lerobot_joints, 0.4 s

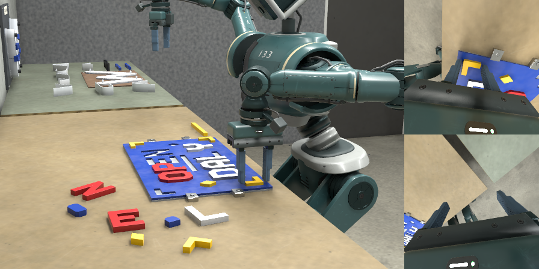R joints 21 121 -3 100 -57 103 -142, 301 -474 230, 0 0 -100, -51 -86 0, 110. L joints 67 102 -63 129 -83 90 -62, 284 410 27, 0 0 -100, 100 -1 0, 46. Torso joints 248. Base. Camera 711 1513 422, -26 -93 -25, -96 27 0
{"right_j1.pos": 20.9, "right_j2.pos": 121.3, "right_j3.pos": -2.8, "right_j4.pos": 100.2, "right_j5.pos": -56.9, "right_j6.pos": 103.1, "right_j7.pos": -142.1, "right_grip.pos": 100, "left_j1.pos": 67.5, "left_j2.pos": 102.0, "left_j3.pos": -63.2, "left_j4.pos": 129.3, "left_j5.pos": -83.3, "left_j6.pos": 90.5, "left_j7.pos": -62.0, "left_grip.pos": 42, "t1.pos": 247.7, "forward.pos": 0.0, "left.pos": 0.0, "turn_left.pos": 0.0}

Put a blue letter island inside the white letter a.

{"right_j1.pos": 20.8, "right_j2.pos": 121.3, "right_j3.pos": -2.8, "right_j4.pos": 100.2, "right_j5.pos": -56.9, "right_j6.pos": 103.1, "right_j7.pos": -142.1, "right_grip.pos": 100, "left_j1.pos": 68.9, "left_j2.pos": 97.0, "left_j3.pos": -58.3, "left_j4.pos": 121.2, "left_j5.pos": -82.1, "left_j6.pos": 97.6, "left_j7.pos": -62.7, "left_grip.pos": 34, "t1.pos": 247.7, "forward.pos": 0.0, "left.pos": 0.0, "turn_left.pos": 0.0}
